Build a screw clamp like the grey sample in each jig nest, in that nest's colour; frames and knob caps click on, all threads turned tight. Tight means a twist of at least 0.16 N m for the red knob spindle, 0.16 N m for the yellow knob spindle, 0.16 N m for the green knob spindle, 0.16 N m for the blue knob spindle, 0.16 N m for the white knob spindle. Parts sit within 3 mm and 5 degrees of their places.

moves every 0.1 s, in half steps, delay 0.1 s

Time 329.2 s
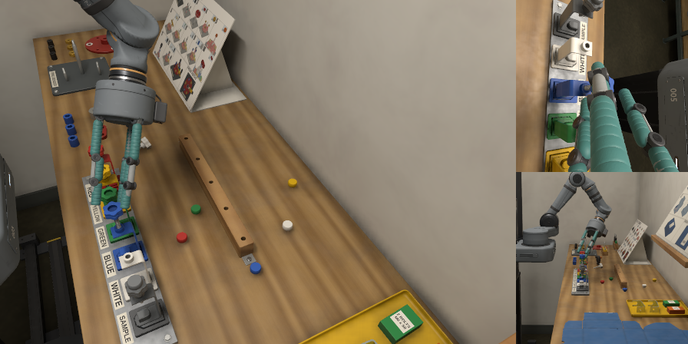C543 R444623362493572431490431428046e414527393

R499486496545526479500
R498488490551530478500
R498490490553534479500
R498492490554536483500
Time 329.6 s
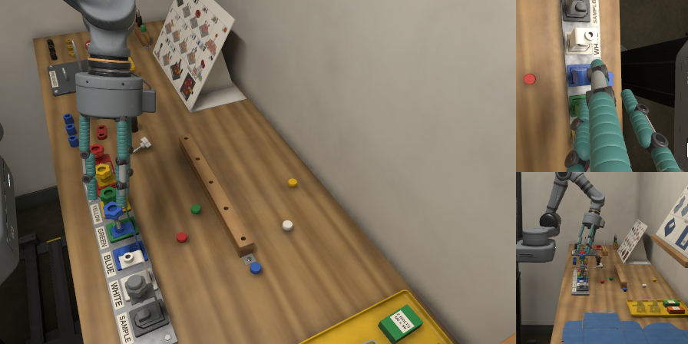C543 R444620361495592461466462414050e402519381

R500494488549532488500
R500496486543528491500
R500500490531522493500
R501506492516512497500
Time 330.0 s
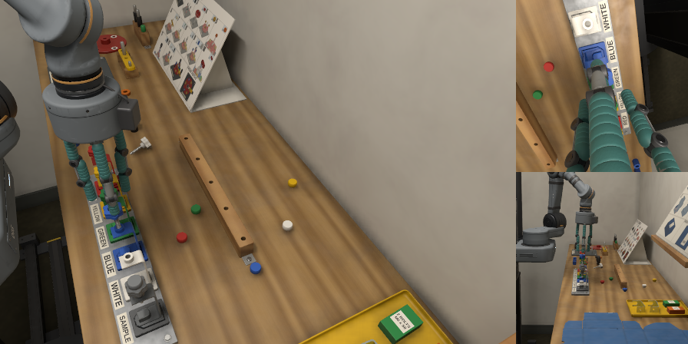C543 R443619358500600498442499418050e394516373

R499508496
hold
R498502500500500500500
hold
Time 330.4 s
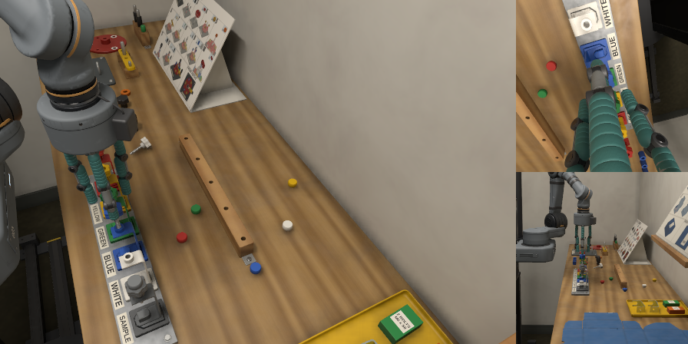C543 R443620357500600500441500419050e395516373

hold
R502500500500494500500
R502506498500466500500
R500516498498436500492
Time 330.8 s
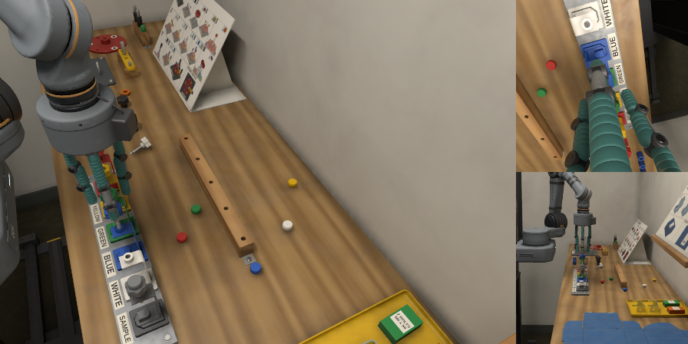C543 R443621357500600500450500414050e395516373

R500524498498420500500
R500526500500418500500
R498520500500418500500
R500510500500418500500
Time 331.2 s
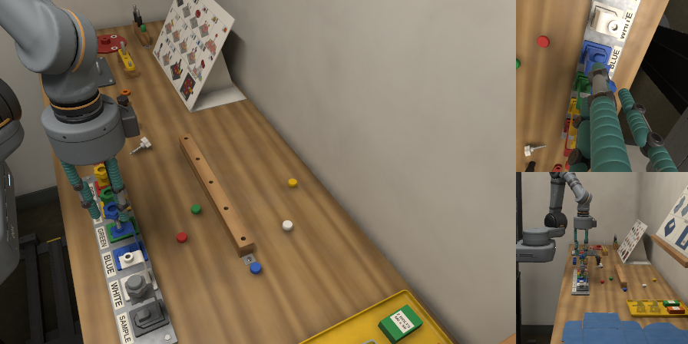C543 R443625357500600500500500400042e398516372

R500504500500418500500
R500500500500422500485
R500500500500452500500
R500500500500482500500
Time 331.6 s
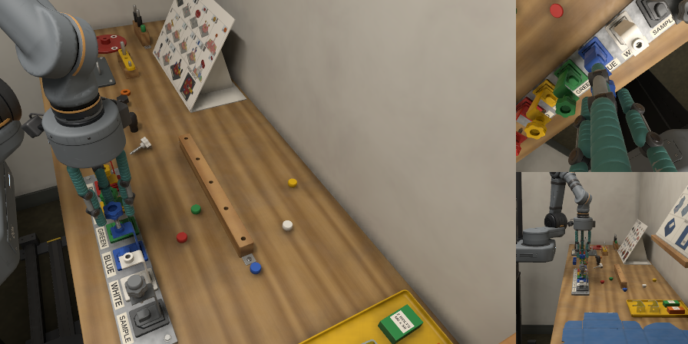C543 R443626357500600500554500416038e398516372

hold
hold
hold
R500500500500508500494
